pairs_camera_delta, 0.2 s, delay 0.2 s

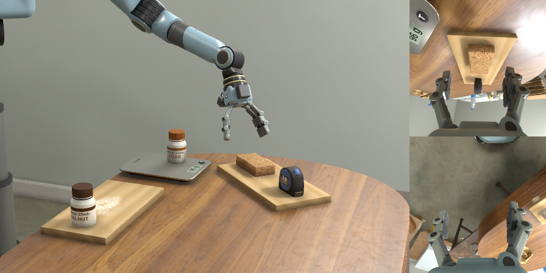R -651 1 1446, -2 96 29, 90 -11 42, 104. L 115 2 1894, 20 96 -18, 90 -11 41, 96. Camera 828, 1 -96 -29

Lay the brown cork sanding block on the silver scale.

R: position x=+0 y=+0 z=+0 | L: position x=+3 y=+1 z=+1 rotation rx=+0.2 ry=-0.2 rz=-0.3
